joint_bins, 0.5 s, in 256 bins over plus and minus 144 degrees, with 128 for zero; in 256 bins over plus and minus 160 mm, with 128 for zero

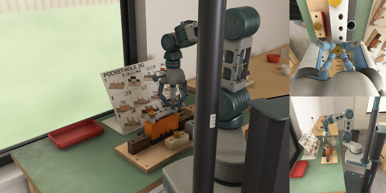R joints 28 -52 -11 126 0 65 48, 445 26 141, 0 0 -100, 91 -41 0, 23, tips 0 -21 157, 21 0 157, 0 20 157, -21 0 157. Torso joints 583. Base. Camera -545 454 609, 89 -27 -37, -31 -95 -4

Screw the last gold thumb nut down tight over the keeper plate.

121 138 125 131 128 128 182 13 128 128 128 128 128 128 128 128 128 128 128 128 128 128 128 128
